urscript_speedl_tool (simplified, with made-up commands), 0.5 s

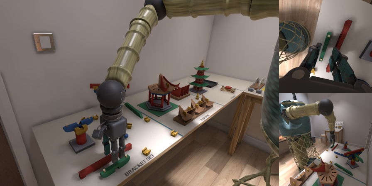R -82 415 431, 0 100 1, -69 0 73, 36. Camera 502, 1 38 92, 100 -3 0

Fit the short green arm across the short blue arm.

speedl(in_tool([0.000, -0.002, 0.014, 0.00, 0.00, 0.00]), a=5)
rq_move(174)
